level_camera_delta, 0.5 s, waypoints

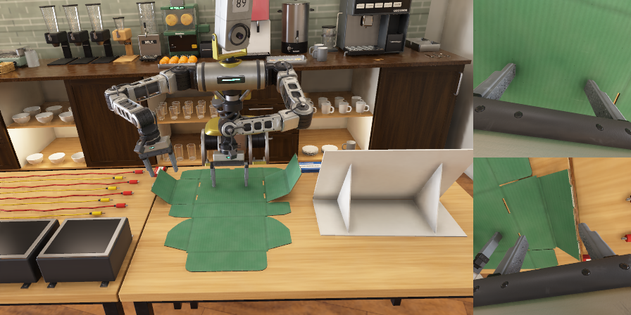R -290 611 1110, 20 98 -1, -98 20 2, 80. L -54 685 1129, -1 98 -21, -100 0 3, 109. Base. Camera 702, -2 46 89, 100 4 0

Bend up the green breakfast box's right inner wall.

R499519499500500500500 L498514501501500500501 B500500500
